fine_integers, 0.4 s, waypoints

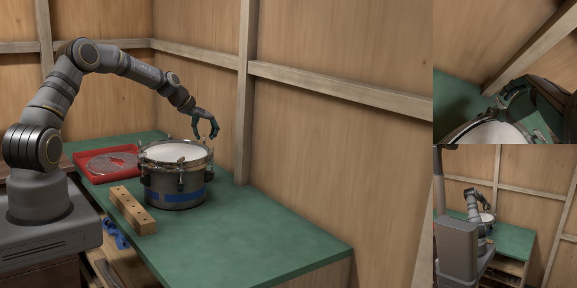R 614 184 182, 10 4 -99, 91 -41 8, 29, tips 12 19 105, 20 60 105, 5 61 105. Base. Camera -92 -998 618, 51 80 -32, 85 -53 2
61412,18402,18223,26130,16979,1746,2926,1230,1856,10458,2024,6026,10517,482,6058,10496,0,0,0

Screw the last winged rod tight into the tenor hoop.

64980,17067,18414,25572,18407,1581,2970,1243,1898,10459,2021,6057,10515,492,5980,10493,1,-5,0
